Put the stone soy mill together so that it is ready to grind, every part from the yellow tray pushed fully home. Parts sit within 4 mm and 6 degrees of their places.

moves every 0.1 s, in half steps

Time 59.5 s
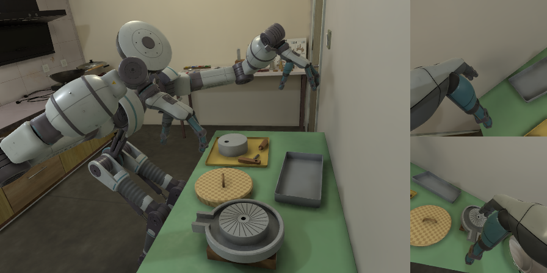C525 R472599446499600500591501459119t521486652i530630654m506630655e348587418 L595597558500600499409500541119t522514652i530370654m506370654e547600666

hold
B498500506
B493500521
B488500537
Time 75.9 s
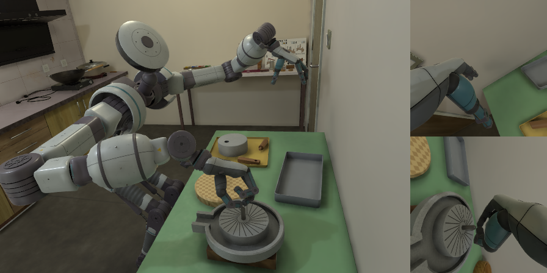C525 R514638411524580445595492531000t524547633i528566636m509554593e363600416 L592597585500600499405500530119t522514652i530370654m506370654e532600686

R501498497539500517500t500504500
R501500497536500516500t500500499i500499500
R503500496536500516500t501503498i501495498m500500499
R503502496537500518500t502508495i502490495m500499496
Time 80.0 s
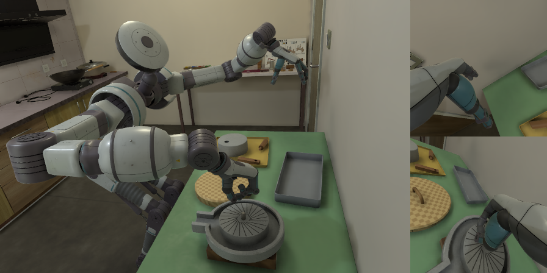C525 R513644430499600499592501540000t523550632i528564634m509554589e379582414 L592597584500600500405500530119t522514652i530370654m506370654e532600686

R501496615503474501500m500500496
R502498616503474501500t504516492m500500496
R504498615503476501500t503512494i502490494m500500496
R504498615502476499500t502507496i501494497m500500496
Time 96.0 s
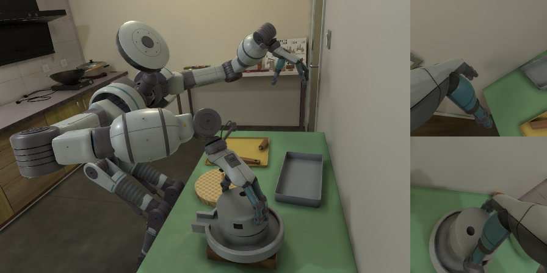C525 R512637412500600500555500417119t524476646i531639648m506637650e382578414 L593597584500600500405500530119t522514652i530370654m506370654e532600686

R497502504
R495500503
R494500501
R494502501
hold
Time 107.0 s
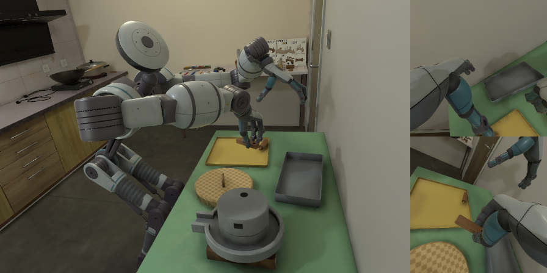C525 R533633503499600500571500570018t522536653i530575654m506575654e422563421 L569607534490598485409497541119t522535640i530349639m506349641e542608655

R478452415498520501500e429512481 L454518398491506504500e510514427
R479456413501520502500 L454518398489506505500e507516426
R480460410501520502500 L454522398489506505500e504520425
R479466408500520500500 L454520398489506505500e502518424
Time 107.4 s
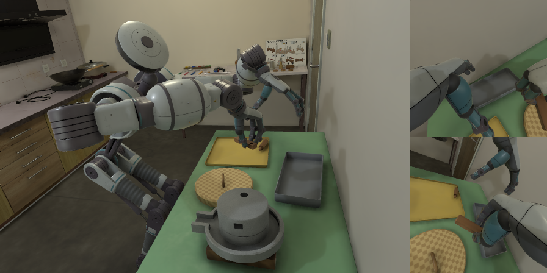C525 R528624485499600501581500559018t522536653i530575654m506575654e408566417 L559611513486597479411497545119t522535639i530350639m506349641e544610639

R477468409498520501500 L454520398491506504500e499518423
R476472407498520501500 L452518399491506504500e496518422
R478474406498520501500 L453518401489506505500e493520424
R477480405498520501500 L455520400489506505500e490520423
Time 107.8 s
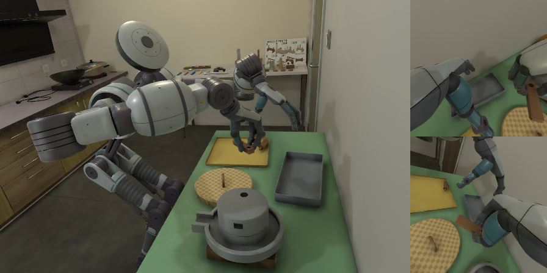C525 R523618466499600500588501547018t522536653i530575654m506575654e395571415 L549615492482595473413497549119t522535639i530350639m506349641e543614623

R477482405498520501500 L455518400489506505500e487518422
R476486403500520500500 L454520398489506505500e485520421
R476486403500522500500 L454520398488506503500e481518423
R476490403498522501500 L452522399490506502500e478516422
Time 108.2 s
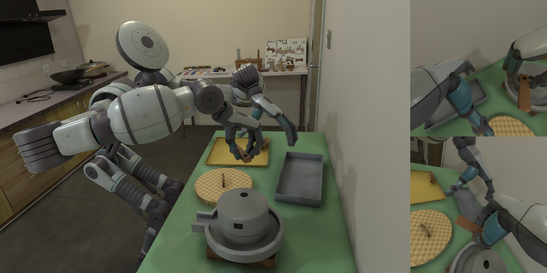C525 R519615448499600501594501535018t522536653i530575654m506575654e385576414 L541618473477592469415497553119t522535639i530350639m506349641e540617606

R477492405498520501500 L452518399491506504500e475516423
R477498405498520501500 L452520399489506505500e472518422
R476500403498520501500 L454520398489506505500e472512427
R476504403498520501500 L455522400488506503500e481484441
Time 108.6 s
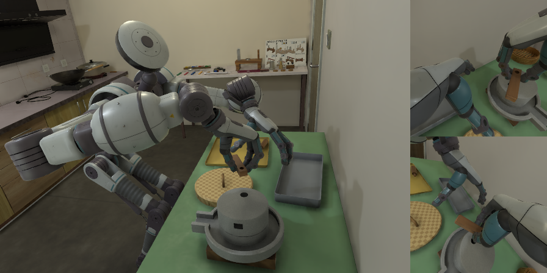C525 R514614426498600501598501519018t522536653i530575654m506575654e379581414 L529622449472589464418497557119t522535639i530350639m506349641e534620590

R477506405500520500500 L454520398488506503500e488444446
R477508405500520500500t502519495m500493497 L455520400488506503500e489426454
R477514405498520501500 L456522402489506505500e484422448
R477522405498520501500 L458524407489504505500e479426446
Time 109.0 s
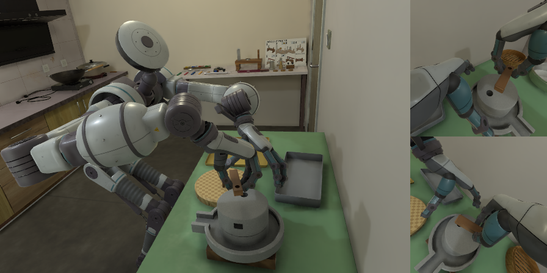C525 R509616406498600501600502505018t522536653i530575654m506575654e374585414 L519627428467585459421499562119t522535639i530350639m506349641e531607579

R478528406498520501500 L464526415491504504500e474432446
R480534412497520499500 L474532435493504503500e477450460
R481542418497522499500 L483538455495502503500e482472471
R484554428498522501500 L493538477e490496483
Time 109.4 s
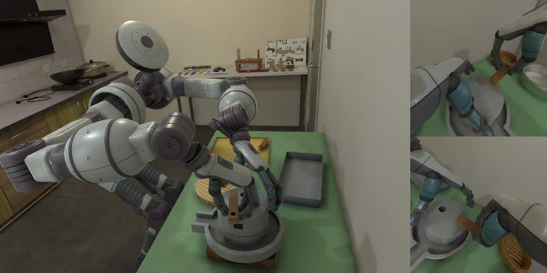C525 R504623387498600501600502490018t522536653i530575654m506575654e372589414 L513633413464583457423500564119t522535639i530350639m506349641e526596569

R489562439498520501500 L498536492t499499501i500502502m500502502e497512493
R494562454498516501500 L502526499497500499500t500496502i500505504m500505504e501514502
R495556467500514500500 L500520500t500496502i500506504m500506504e502510504
R495542480499510498500 Lt499501499i500506504m500506504
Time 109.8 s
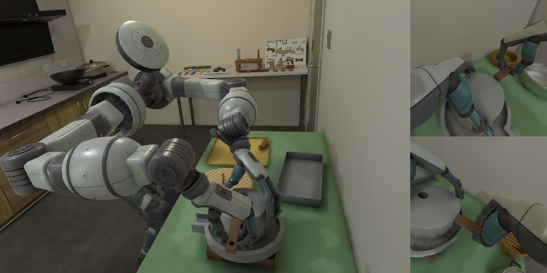C525 R503633378498600501598502479018t522536653i530575654m506575655e371591414 L513638412463582456423500564119t523535639i530353642m506352644e526598568

R498532487497506499500 Li500505504m500505504
R501516493 L501510497i500504503m500505503
Li500505504m500505504
Li500501500m500505503
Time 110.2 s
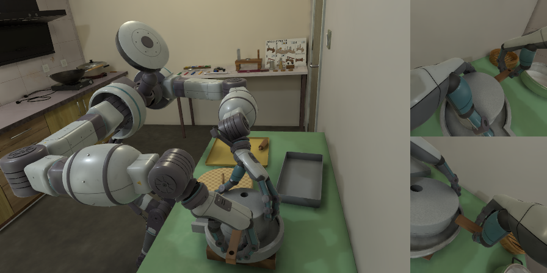C525 R502639375498600500597502475018t522536653i530575654m506575654e370593414 L513639412463582456423499564119t523537638i530358647m506360649e526598568

Lm500505503
Li500504502m500501500
Lt498495503i500507503m500502500
hold
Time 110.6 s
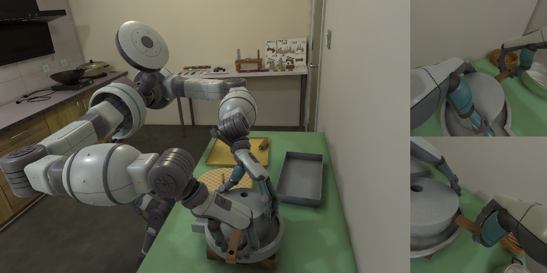C525 R502639375498600500597502475018t522536653i530575654m506575654e370593414 L513639412463582456423500564119t524536639i530360648m506362650e526598568

hold
R501500502500502500500 Lm500502500
R501500506500504500500
R501500511497506499500
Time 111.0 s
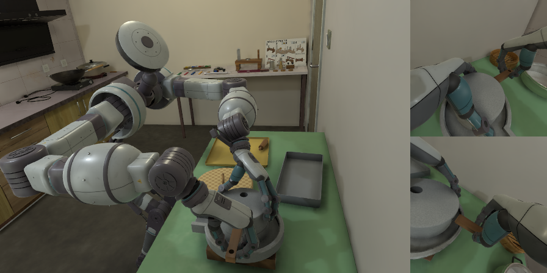C525 R502639376498600500596501474018t522536653i530575654m506575654e370593414 L513639412463582456423500564119t524533641i530362648m506363650e526598568

R502500514497506499500
R502500514 Lt496500500
R505502515
R505502515
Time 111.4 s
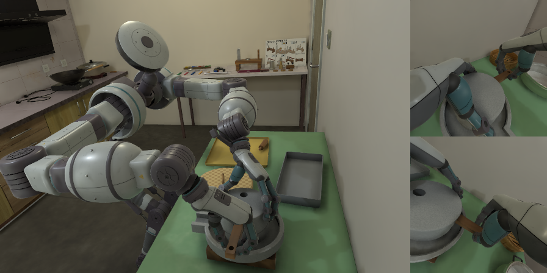C525 R502639379499600499596501471018t521536653i530575654m506575654e368594415 L513639412463582456423500564119t524533641i530362648m506363650e526598568

R507502519
R508500521
R508500523
R508500523t507519495
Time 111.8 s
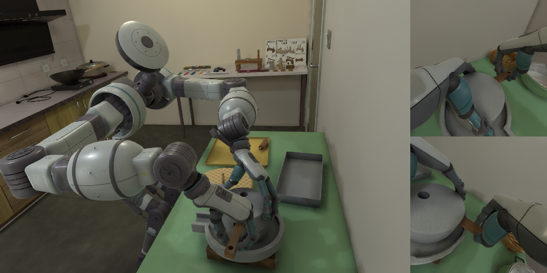C525 R503639382499600499596501471019t519536653i530575654m506574654e368594415 L513639412463582456423500563119t523533641i530362648m506363650e526598568

R508502521
R508502521
R508502521
R508502521
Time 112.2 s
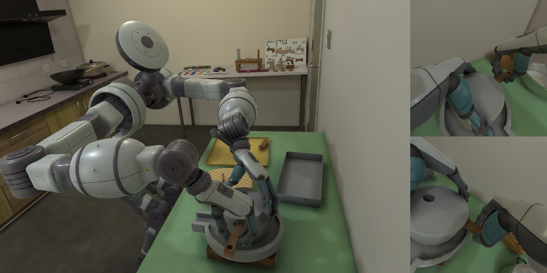C525 R504639385499600499596501471018t521536653i530575654m506574654e369594415 L513639412463582456423500563119t523533641i530362648m506363650e526598569

R508502521
R506502517 Lt497500499m501502501
R507502514
hold
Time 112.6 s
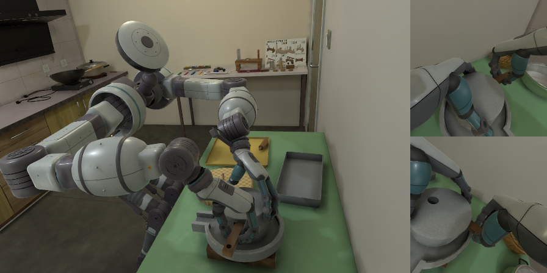C525 R505639388499600499596501471018t522536653i530576654m506573654e369593415 L513639413463582456423500563119t522531641i529362648m506363650e526598569

hold
R502500504m500496498 L498508496
Lt499503499i501506503m500504501
Rt503521493i500488496
R502500499i500487496m500495498 L499504498i500508503
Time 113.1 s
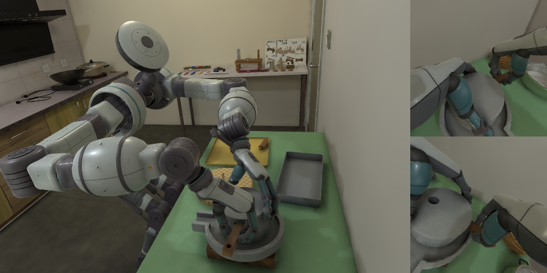C525 R505639388499600499596501471018t522536653i530576654m505573654e369593414 L513639413464582456423500563119t523533641i530361648m506363650e526598569

R500500496 L498502501i500506502m500503500
R496500491t503521494 Lt499501499i500504502m500502500
R494500487
R494500487 L498502501
